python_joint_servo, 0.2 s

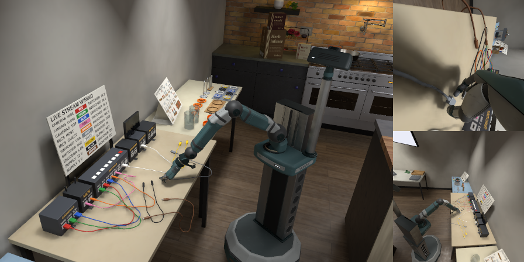R joints 26 52 92 -12 -73, 661 -331 869, 17 -73 -67, 88 42 -23, 14, tips 17 25 124, 20 64 124, 7 44 64. Torso joints 647. Base. Camera 1527 980 2043, -57 -67 -48, -77 63 3
arm.servo_j([0.462, 0.908, 1.605, -0.202, -1.276])
arm.gripper.move(0.014)
arm.move_thumb(0.017, 0.025, 0.124)
arm.move_index(0.020, 0.064, 0.124)
arm.move_middle(0.007, 0.044, 0.064)
torso.move(0.647)
base.move(0.000, 0.000, 0.000)

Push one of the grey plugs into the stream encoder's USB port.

arm.servo_j([0.462, 0.911, 1.601, -0.199, -1.277])
arm.gripper.move(0.028)
arm.move_thumb(0.016, 0.019, 0.124)
arm.move_index(0.015, 0.081, 0.125)
arm.move_middle(0.006, 0.043, 0.072)
